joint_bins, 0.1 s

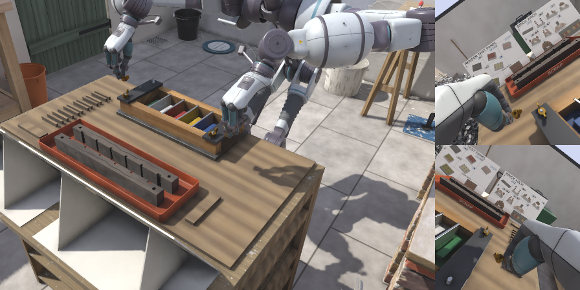R joints 119 66 -71 123 59 -77 57, 728 -276 940, 9 1 -100, 100 0 9, 0, tips 21 49 153, 25 68 155, 9 55 79. L joints -23 123 63 111 70 -57 59, 805 259 964, 8 -1 -100, -100 4 -8, 0, tips 21 -48 153, 25 -67 155, 9 -55 79. Torso joints 274. Base. Camera 1564 713 1571, -67 -44 -60, -58 81 4

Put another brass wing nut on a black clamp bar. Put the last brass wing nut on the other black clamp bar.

129 127 130 133 129 123 132 0 128 128 128 128 128 128 128 128 128 131 125 128 140 124 123 138 0 128 128 128 128 128 128 128 128 128 128 128 128 128
